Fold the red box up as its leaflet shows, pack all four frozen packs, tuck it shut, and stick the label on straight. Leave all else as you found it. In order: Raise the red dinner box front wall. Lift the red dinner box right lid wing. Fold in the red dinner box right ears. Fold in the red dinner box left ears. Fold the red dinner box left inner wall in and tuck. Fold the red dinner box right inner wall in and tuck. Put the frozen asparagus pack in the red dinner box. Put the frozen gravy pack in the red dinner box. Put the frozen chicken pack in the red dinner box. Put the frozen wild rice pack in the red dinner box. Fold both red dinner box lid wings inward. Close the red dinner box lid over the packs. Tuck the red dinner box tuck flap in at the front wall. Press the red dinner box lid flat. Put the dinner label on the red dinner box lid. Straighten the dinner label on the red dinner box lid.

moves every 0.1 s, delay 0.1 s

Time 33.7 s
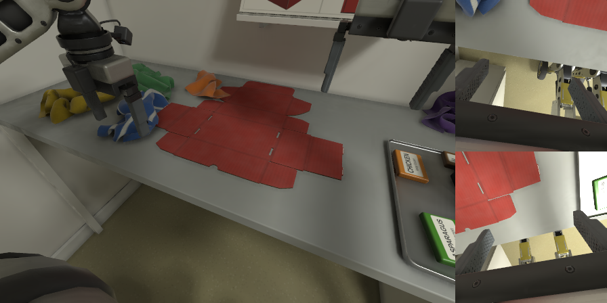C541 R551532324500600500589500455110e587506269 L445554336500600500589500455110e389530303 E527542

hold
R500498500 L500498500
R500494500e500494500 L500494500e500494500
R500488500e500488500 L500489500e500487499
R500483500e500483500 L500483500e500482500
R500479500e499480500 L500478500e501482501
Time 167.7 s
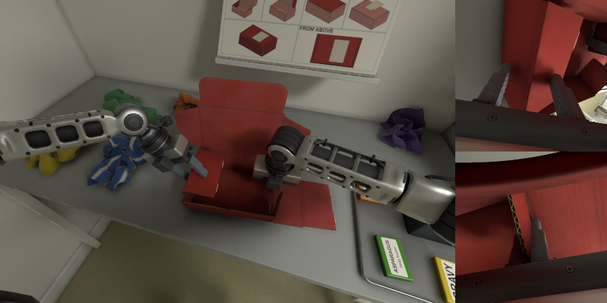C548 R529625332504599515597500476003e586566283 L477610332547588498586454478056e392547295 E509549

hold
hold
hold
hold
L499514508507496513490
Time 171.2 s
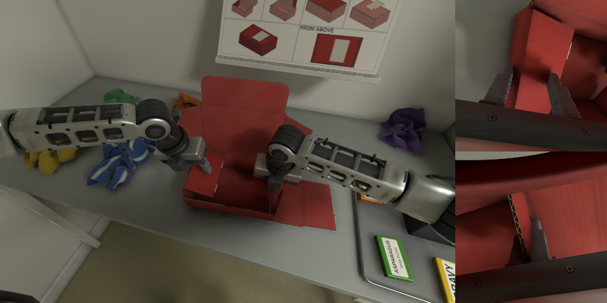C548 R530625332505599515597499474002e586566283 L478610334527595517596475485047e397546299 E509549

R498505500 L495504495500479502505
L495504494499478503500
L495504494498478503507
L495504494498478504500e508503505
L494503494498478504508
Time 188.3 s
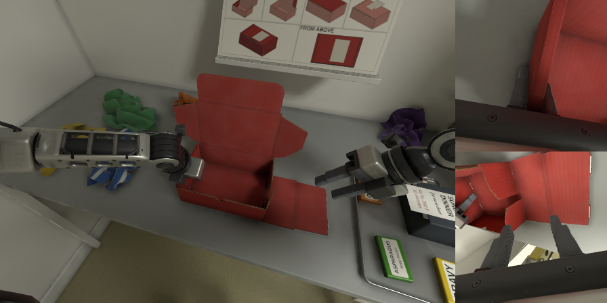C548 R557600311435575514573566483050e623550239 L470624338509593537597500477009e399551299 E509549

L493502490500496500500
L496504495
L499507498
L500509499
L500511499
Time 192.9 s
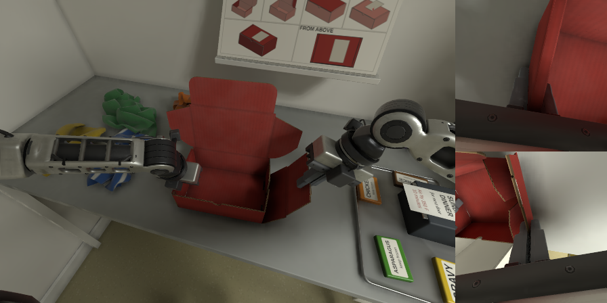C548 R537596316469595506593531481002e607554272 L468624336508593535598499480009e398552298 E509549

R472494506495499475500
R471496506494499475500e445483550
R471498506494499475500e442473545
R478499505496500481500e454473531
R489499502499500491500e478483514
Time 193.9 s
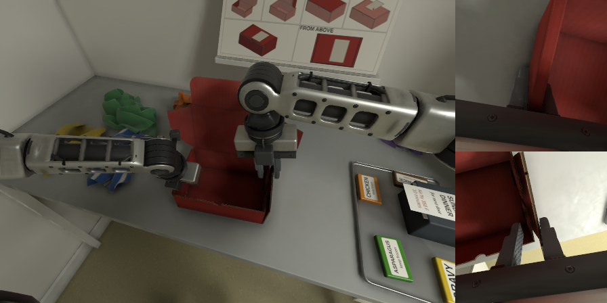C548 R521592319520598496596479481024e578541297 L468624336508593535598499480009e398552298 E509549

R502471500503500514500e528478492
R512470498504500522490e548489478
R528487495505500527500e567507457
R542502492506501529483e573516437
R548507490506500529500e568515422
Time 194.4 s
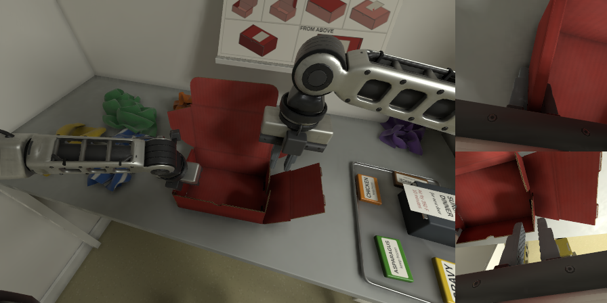C548 R530583318485599503597516481010e606539280 L469624336508593535598499480009e398552298 E509549

R548510490505500529500e553509418
R545515492505500528500
R541520493505500527490
R539526493505500526500
R531522496505501520500
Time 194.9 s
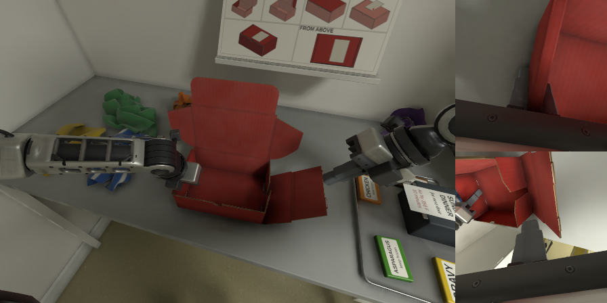C548 R556593312432573512571569485000e625541242 L468624336508593535598499480009e398552298 E509549

R515511499
hold
R498500501500499500500
hold
hold
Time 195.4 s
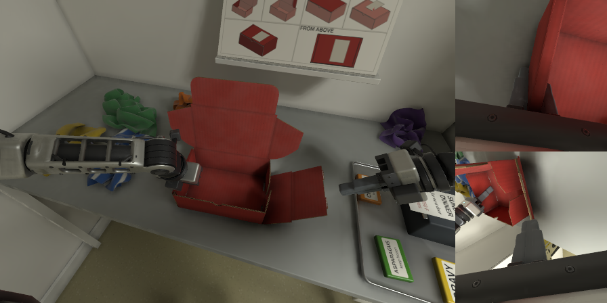C548 R560595311427566514565575487000e626541238 L468624336508593535598499480009e398552298 E509549

R499521495501500505500 L498512500
R498540490502500510500 L498513500
R493544491502500508500
R484538497
R468533505499500498500e490521519
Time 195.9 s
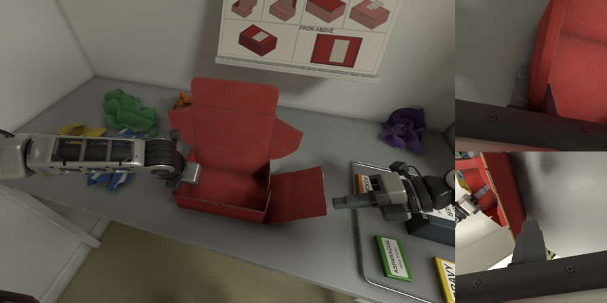C548 R558610308420558516557581489000e623550239 L468624336508593535598500480009e398552298 E509549

R458526511499500496500e488520526
R463511511500500500500
R473497507501501504500
R481490505501501504500
R482487504
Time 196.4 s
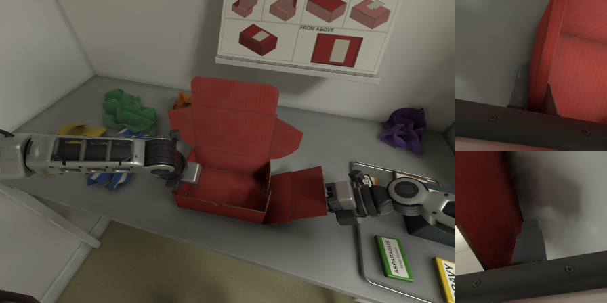C548 R540617312420557516556582489000e619557247 L468624336508593535598500480009e398552298 E509549

R483487505500500499500
R481488505499500498525
R481487505 L497513500
R482485505500499500524
R484489505500500498500 L498513500
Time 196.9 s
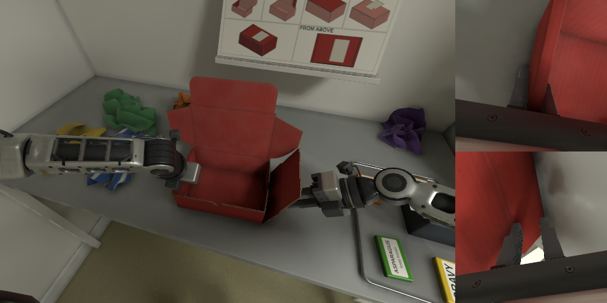C548 R530609314420558516557582489039e618555252 L469624336509593535598498480009e397551298 E509549

R482495505499500495511
R479500505498500492500
R479504505497500490513e489495527
R479509504497500488500e486496529
R480513505497499485494e482498531 L498513499
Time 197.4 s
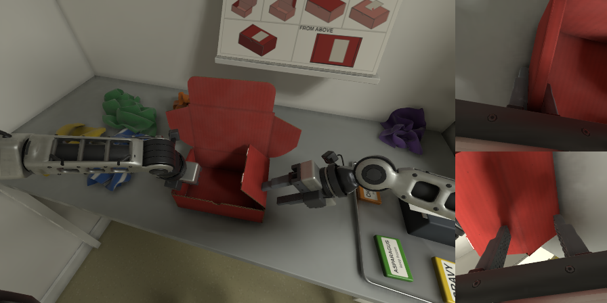C548 R521608316428568515567573486062e613554264 L468624336508593535598499480009e397552298 E509549

R488512511499500479500e479495535
R499509519501501473491 Le501503499
R505509521503503471500 L498513500502500500500
R506512520505503471489
R509517520507504472500
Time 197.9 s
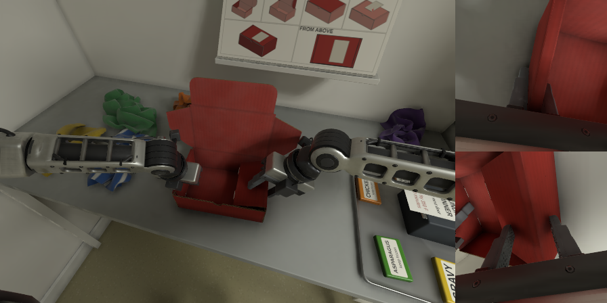C548 R519613323465592517591538486042e599549283 L468625337506593535598500482009e398551299 E509549

R508518521509505474495
R508520518511506477500
R506521515511505481490
R505514508507503489500
R504507503503501497490
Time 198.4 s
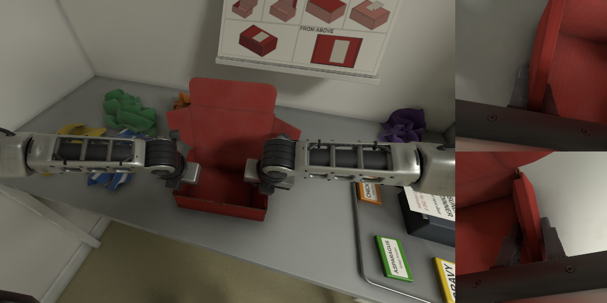C548 R522622331507593536598501480027e585552292 L468625336507593535598500482009e398551299 E509549

R506505501
R507507500
R507510500
R507515500499500498490
R507518500498500498490
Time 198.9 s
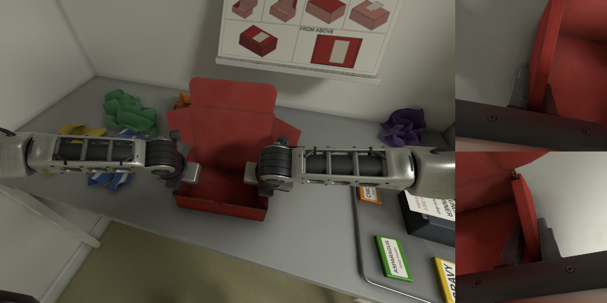C548 R523622332506592538598502480017e587552290 L468625337507593535598500482009e399551299 E509549

R505520500
R505520499e497505500
R505522499498501499496
R505522500498501499504
R505521500499501498490
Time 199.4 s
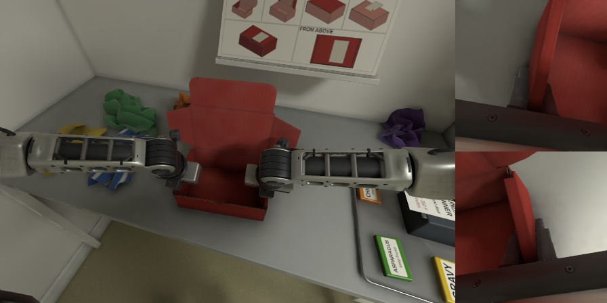C548 R524624332506593537598502481013e586552291 L468625337507593535598500482009e399551299 E509549

R504520500 L499513499
hold
R504520500499501499500
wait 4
R503514500499499499500 L500513499
R502508500499498499500
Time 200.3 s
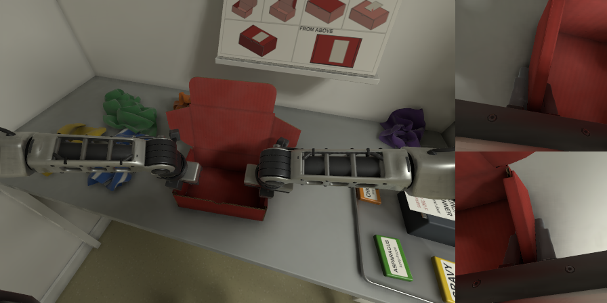C548 R524624332506593537598501481012e586552291 L468624337507593535598500482009e398551299 E509549

R502505501
R502502501
R501502501
R500502501501500500495
R500502501501500500495
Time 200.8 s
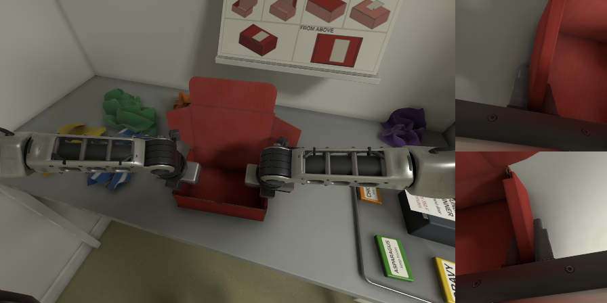C548 R524624331506593536598500482009e586552291 L468624336507593535598500481009e398551298 E509549

hold
R500505502
R500509502501500500515
R500512502
R501514501501500500486
R501517501 L499513499
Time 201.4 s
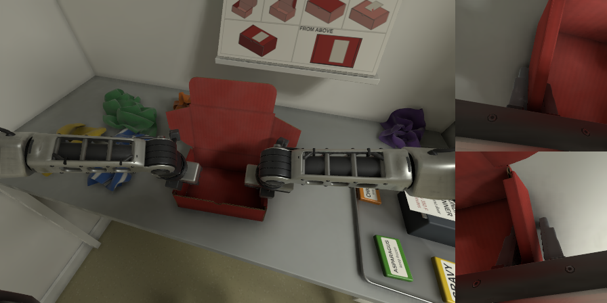C548 R524624332505593537598501483019e586552291 L468625337507593535598500481009e398551299 E509549

R501519501
hold
R500519501500500499489
hold
hold
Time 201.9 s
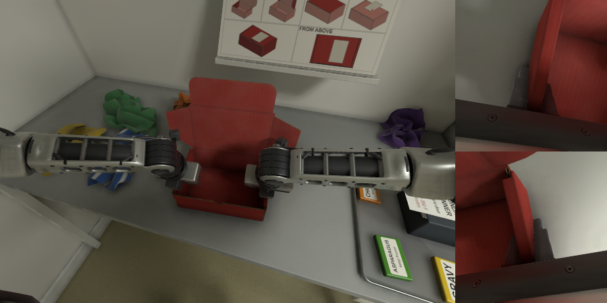C548 R524624332507593536598499482009e586552291 L468624337507593535598500481009e398551299 E509549

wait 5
R500509501501499500515 L499506500502500500514
R500501501501500500521 L499501502502499500521
R500500501 L499499502
R500497500e501496501 L499497501502499500500
R499483494500500501500e503489502 L499484495
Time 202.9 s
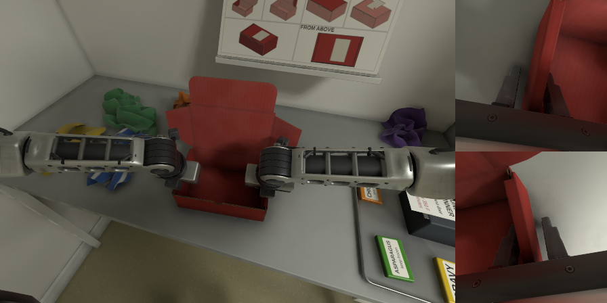C548 R524623331507593536598500482030e586551290 L468623336506593536599501483030e398551298 E509549

R497467489498500501500e507483502 L499467490499500500500
R498460486496500501500e508480502 L497459487496500500500
R500459485493499501500 L495459487494500501500
R504460485490500501500 L491460489491500502500
R510461484488500502521 L487461491488502502507
